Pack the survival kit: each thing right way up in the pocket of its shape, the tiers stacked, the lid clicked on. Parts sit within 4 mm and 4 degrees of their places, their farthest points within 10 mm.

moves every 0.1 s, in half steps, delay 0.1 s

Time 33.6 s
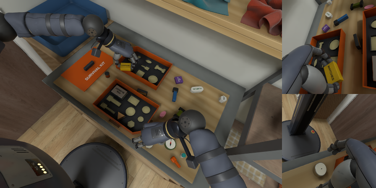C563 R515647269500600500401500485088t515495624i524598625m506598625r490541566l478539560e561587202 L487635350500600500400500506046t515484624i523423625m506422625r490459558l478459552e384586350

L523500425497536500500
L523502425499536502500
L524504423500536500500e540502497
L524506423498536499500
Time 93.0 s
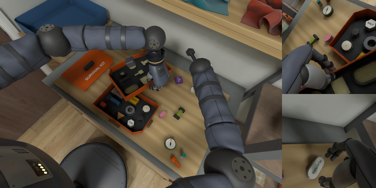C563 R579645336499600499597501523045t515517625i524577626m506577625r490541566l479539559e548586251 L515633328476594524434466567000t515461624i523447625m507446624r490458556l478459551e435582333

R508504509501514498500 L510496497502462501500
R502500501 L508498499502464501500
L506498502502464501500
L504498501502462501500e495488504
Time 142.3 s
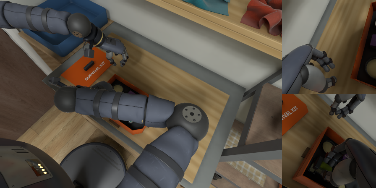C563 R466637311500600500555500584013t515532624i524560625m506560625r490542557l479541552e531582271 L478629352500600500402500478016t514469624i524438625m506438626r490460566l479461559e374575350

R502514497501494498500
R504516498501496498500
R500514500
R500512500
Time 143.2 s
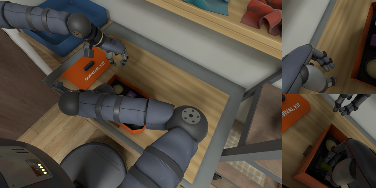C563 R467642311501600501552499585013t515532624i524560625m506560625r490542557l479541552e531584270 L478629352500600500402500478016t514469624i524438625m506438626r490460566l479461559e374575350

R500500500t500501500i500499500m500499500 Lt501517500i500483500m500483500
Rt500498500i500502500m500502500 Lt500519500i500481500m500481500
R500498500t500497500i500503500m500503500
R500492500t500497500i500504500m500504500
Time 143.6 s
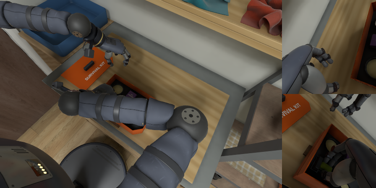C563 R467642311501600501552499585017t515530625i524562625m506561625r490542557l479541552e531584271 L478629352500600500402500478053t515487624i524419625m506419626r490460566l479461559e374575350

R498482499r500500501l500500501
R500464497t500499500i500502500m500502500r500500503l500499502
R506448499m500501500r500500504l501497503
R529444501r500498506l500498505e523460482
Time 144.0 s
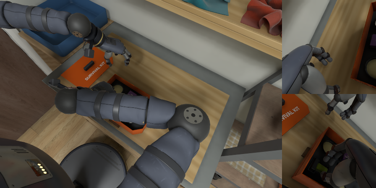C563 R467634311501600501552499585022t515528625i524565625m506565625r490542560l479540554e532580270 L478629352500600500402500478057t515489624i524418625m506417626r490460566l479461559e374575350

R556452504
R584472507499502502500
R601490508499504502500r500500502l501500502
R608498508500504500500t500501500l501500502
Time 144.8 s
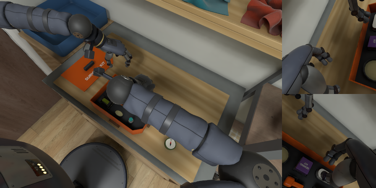C563 R508627315500600500556500583021t515529625i524565625m506565625r490541566l479539559e555574240 L480629348500600500402500482057t515489624i524418625m506417626r490460566l479461559e376575350

R608500508500504500500 L555500426500522500500
R608500508500504500500e519496440 L560500418500524500500e568494503
R606500508e515496449 L560500415500526500500
R606498508501504498500e512500457 L561500413500526500500
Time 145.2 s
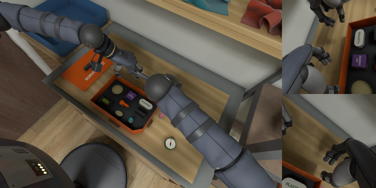C563 R532627317500600500558500582021t515529625i524565625m506565625r490541566l479539559e560574227 L493629331500600500400500500057t515489624i524418625m506417626r490460566l479461559e391574350

R606500508e510502463 L562500412498526499500
R606502508500504500500e507504470 L564500413498526499500
R603506509500504500500e505504479 L563500415500526500500
R591520508502504501500e502506487 L563500415500526500500
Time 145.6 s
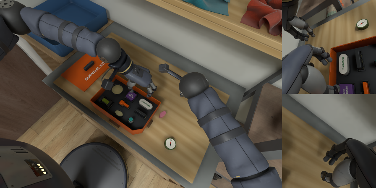C563 R555628319500600499560500580021t515529625i524565625m506565625r490541566l479539559e561575220 L507629311500600500402500520057t515489624i524418625m506417626r490460566l479461559e410575347

R575534506 L560500415500524500500
R545540503501502498500 L559504417500524500500
R519536501 L558508418500524497500
R504522501 L555512422500524497500
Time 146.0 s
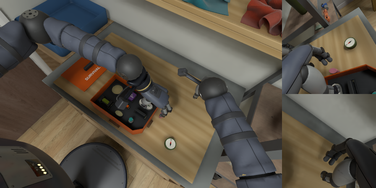C563 R567636319500600500561500579021t515529625i524565625m506565625r490541566l479539559e561578220 L521630293500600500408500539057t515489624i524418625m506417626r490460566l479461559e428578338

L553516425500522500500
L551522428500522500500e566516447
L550530432501520498500
L543542442500516497500
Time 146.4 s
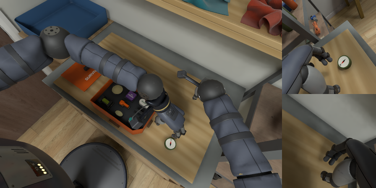C563 R567637319500600500561500579021t515529625i524565625m506565625r490541566l479539560e561578220 L533635277500600500416499554057t515489624i524418625m506417626r490460566l479461559e442582326

L533550452498514499500
L520548473
L508538489501504498500
L501522498
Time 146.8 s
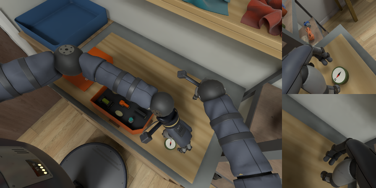C563 R567637320500600500561500579021t515529625i524565625m506565625r490541566l479539560e561578220 L538645269500600500420500560057t515489624i524417625m506417626r490460566l479461559e448590319

hold
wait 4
L500498500
hold
hold
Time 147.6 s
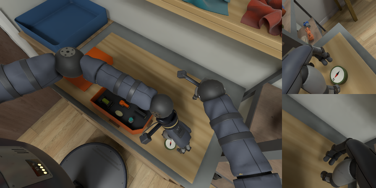C563 R567637320500600500561500579021t515529625i524565625m506565625r490541566l479539559e561578220 L538646270500600500420500560057t515489624i524417625m506417626r490460566l479461559e448590319

hold
L500516500499500502500
L501532498
L501534498e498536489
L500528500e496542489
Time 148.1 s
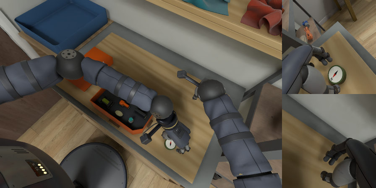C563 R567637320500600500561500579021t515529625i524565625m506565625r490541566l479539560e561578220 L538651269500600500420500560057t515489624i524417625m506417626r490460566l479461559e448595317

L500516500e495526494
hold
hold
hold
Rt500492500i500508500m500508500 L500500500t500493500i500505500m500506500
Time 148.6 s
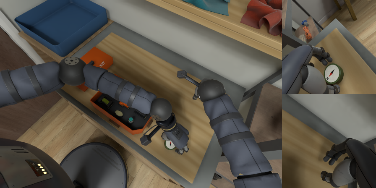C563 R567637320500600500561500579021t515529625i524565625m506565625r490541566l479539560e561578220 L538653269500600500420500560057t515489624i524417625m506417626r490460566l479461559e447598316

Rt500491500i500509500m500509500 L500502500
Li500505500
L498502499t500496500i500505500m500506500
Lt500496500i500505500m500506500
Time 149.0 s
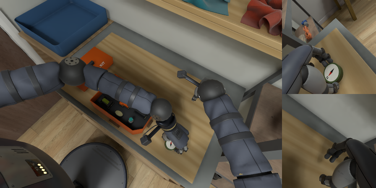C563 R567637320500600500561500579038t515520625i524574625m506573626r490541566l479539559e561578220 L538654269500600500420500560045t515483624i524423625m506424626r490460566l479461559e447598316

L499502502t500501500i500501500m500501500
Lt501495500i499501500m500501499r500500499
Lt501492499i499502500m500502499r500500497l500500497
L499498502m500503499
L500490500t501492499i500505499m500505499r500500497
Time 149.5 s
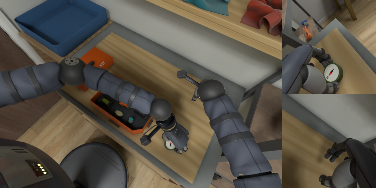C563 R567637320500600500561500579039t515520625i524574625m506574626r490541566l479539560e561578220 L538654269500600500420500560043t515482624i524423626m506424626r490460564l479460557e447598316

L500472500t500493499r500500497l501499498
L500452500l501499498
L496426502r500500497l500499498
L490410507500502500500
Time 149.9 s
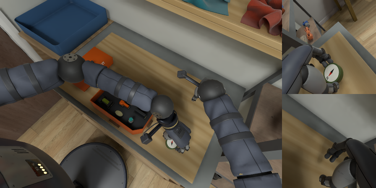C563 R567637320500600500561500579039t515520625i524574625m506574626r490541566l479539559e561578220 L538644270500600500420500560043t515483624i524424625m506425626r490460561l479459554e447593318

L475410524500508500500r500499498l500500498e482450534
L456424542500516500500e466442549
L439454559500522500500e451466556
L426482570499524502500r500499499l500499499e435496559
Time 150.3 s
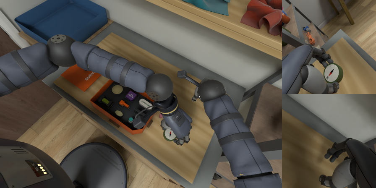C563 R567637319500600501561500579039t515520625i524574625m506574626r490541566l479539560e561578220 L529628278500600500427500568043t515483624i524425625m506425626r490459559l479459553e440583328

L423496575499526502500e431512553
R498500499 L421500576499528502500e431518546
R484500491500502500500 L421502573499528502500e433516540
R464500481500506500500 L421504573500528500500e434512536
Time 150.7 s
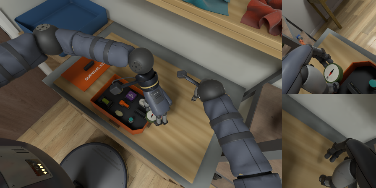C563 R566637319500600500562500579039t515520625i524574625m506574626r490541566l479539560e561578219 L512627295500600500442500581043t515483624i524425625m506425626r490458558l478458552e425586339

R441490472500510500500 L423502575500528500500e434520529
R424478464500512500500 L420502575500526503500
R416468458500514500500 L420502575500526503500
R412464455497516500500e502482501 L423502575500528500500
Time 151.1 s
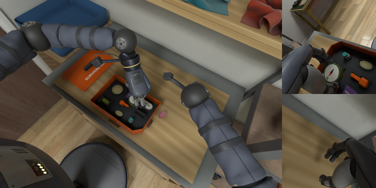C563 R550633311500600501569499573039t515520625i524574625m506574626r490541566l479539560e561577216 L494627311500600500459500591043t515483624i524425625m506425626r490458558l478458552e410589345

R410464456497516500500e501480513 L424504573500528500500
R414472459499514502500e497488520 L428508571500524503500
R437504468499510502500e497500520 L444524556500518503500
R461540479497506500500 L464540536499512502500
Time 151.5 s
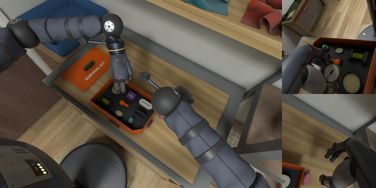C563 R533628303500600501576499565039t515520625i524574625m506574626r490541566l479539560e561575220 L479629326501600500476500597043t515483624i524425625m506425626r490458558l478458552e400590347

R482562491 L484544515499508502500
R496568499 L496538505
R500560500 L500524500502500501500
R500542497
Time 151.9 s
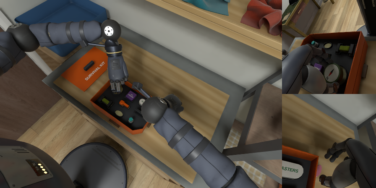C563 R531642301500600500577500564039t515520625i524574625m506574626r490541566l479539560e560581222 L477637328500600500480500598043t515483624i524425625m506425626r490458558l478458552e398594347

R498522499
hold
hold
hold
R501510498 L501508498502500501500
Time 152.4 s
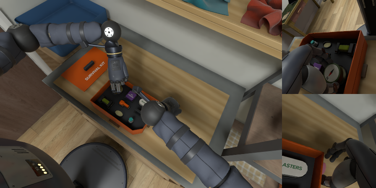C563 R530645301500600500576500564039t515520625i524574625m506574626r490541566l479539560e560583222 L477637328500600500480500598043t515483624i524425625m506425626r490458558l478458552e398594347

R503522500502502501500 L504516498504500501500
R502526501 L504518498
R500524500 L501514498
R498518499e498500506 L500512500
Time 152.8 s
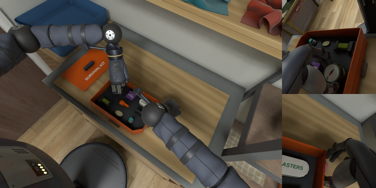C563 R531649301499600500577500564039t515520625i524574625m506574626r490541566l479539560e560586222 L478640328499600502480498598043t515483624i524425625m506425626r490458558l478458552e399595346

R498512499e499496504 L500508500
Re499502502 L498504499
R500502500
L500500500
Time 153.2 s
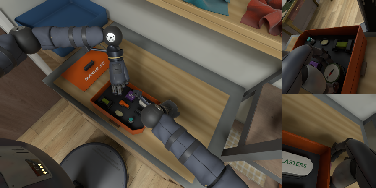C563 R530652301500600500577500564039t515520625i524574625m506574626r490541566l479539560e560586222 L477642327500600502480498598043t515483624i524425625m506425625r490458558l478458552e399596346

R500500500
Rt500506500i500496500m500495500 Lt500494499i500502500m500503499r500499499
Rt500507500i500495500 L500500500t500498500i500501500m500501500r500500499
R500502500i500495500m500495500 Lt500501500i500499500m500499500r500501500
Rt500502500i500495500m500494500 Lt500502500i500498500m500498500r500500501
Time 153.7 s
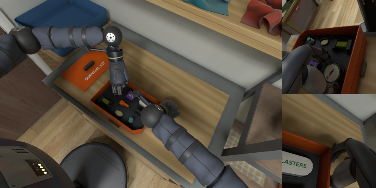C563 R531652301500600500577500564030t515525625i524570625m506570626r490541566l479539560e560586222 L478642328500600502480498598044t515483624i524424625m506425625r490458557l478458552e399596346

R500502500t500500499i500495500m500500499 L500498500t500503500i500496500m500496500
Rt500503499i499499500m500499499 L500492500
Rt501509498i499499499m500497498r500500498l500500499 L500482500i500498500m500497500r500501501l500501501
Rr500500497l500500497 L500464500r500500503l500500503e499480504
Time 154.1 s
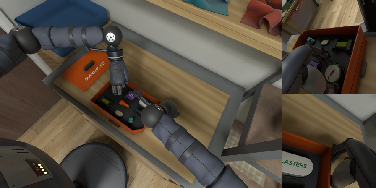C563 R531652301500600500577500564029t515525624i524568626m506569625r490541566l479539559e560586222 L478641328500600502480498598050t515486624i524421625m506421625r490458558l478458552e399595347

Rt501506499m500497499 L496448502r499500504l500502505e500470507
R500498500r500500497l501500497 L482444514500492500500r499500504l500501503e480470510
R500490500i500497500r500500497l501501498 L467450531497482500500r500500503
R500472500l500501498 L448470546498472499500r500500502l500500502
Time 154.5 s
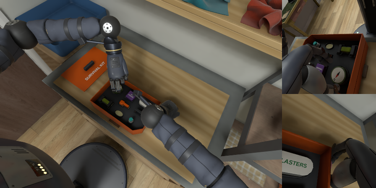C563 R531652301499600500577500564028t515526624i524569625m506569625r490541562l479539556e560585222 L475630330500600502475498597051t515487625i524420625m506420625r490459563l478460556e394589349

R500452500 L436490557500466500500r500500502
R497428500 L429500562500464500500
R497412500500498500500e504456495 L431500563498464499500r500501501l501500501e412494495
R496418499500494500500 L432500562498464499500r500501501l501500501e417490491
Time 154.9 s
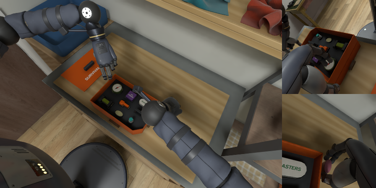C563 R531639301500600501577500564028t515526624i524568626m506569625r490541560l479540555e561579221 L461627343500600501451499587051t515487625i524420625m506420625r490459565l478460558e375589348

R490434497498490499500 L431500561499464502500e421492486
R481462499498478499500 L431500563499464502500l500501501e426492483
R471486499500468500500 L434504563500464500500
R467498498500464500500 L437516558500466500500
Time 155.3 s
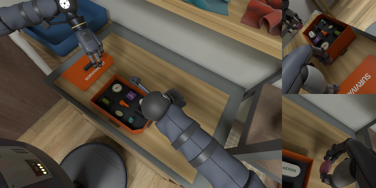C563 R527627301500600500568500573028t515526624i524568626m506569625r490541560l479540555e561574219 L446627356500600500429500570052t515487625i524420625m506420625r490460566l478461559e358587345

R467500498500462500500 L443534550500470500500
R467500498500462500500 L462554534500480500500
R467500498502462501500t499505499m500497500r499501499 L483568517500490500500
R467500498500462503500 L495560504
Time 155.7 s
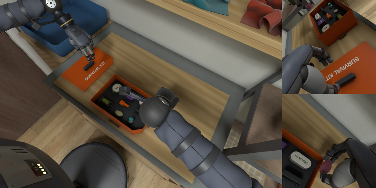C563 R520627301501600500544500590028t515526624i524568626m506569625r490541560l479540555e562575216 L435637366500600499417500555052t515487625i524420625m506420625r490460566l478461559e351590341

R467500498499464502500 L500542500
R467500498500464500500 L501522498
R465500497500462500500
R467500498500462500500e502494497
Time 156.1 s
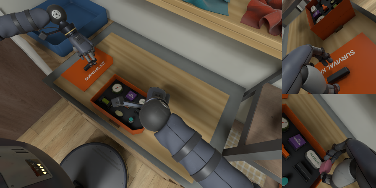C563 R512627300500600500517500599028t514526624i524568626m506569626r490541560l478540554e562575215 L435645366500600499416500555052t515487625i524420625m506420625r490460566l478461559e351592341

R467500498500464500500e500492500 Le500500500
R467500498500464500500e500498503
R467500498502462501500e500498503 Le500502500
R467500498502462501500 Le499494502
